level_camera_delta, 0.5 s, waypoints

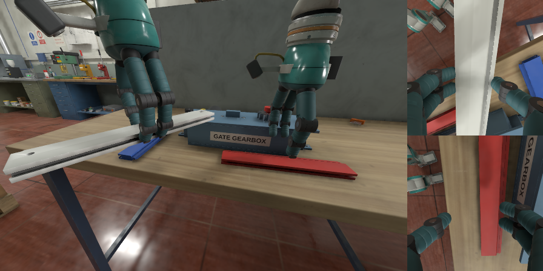R 151 113 244, 0 100 0, 20 0 98, 63, tips 0 -41 145, 12 40 147, -12 40 147. L -91 73 207, 0 100 -1, -69 1 72, 42, tips 0 29 145, 12 -30 146, -12 -31 146. Base. Head 0 24. Camera 1054, 0 41 91, 100 0 0

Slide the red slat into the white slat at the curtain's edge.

R502511499500500500525t500486500i500513500m500514500 L500499500500500500485t500473490i500523493m500522494 B500500500 E499500
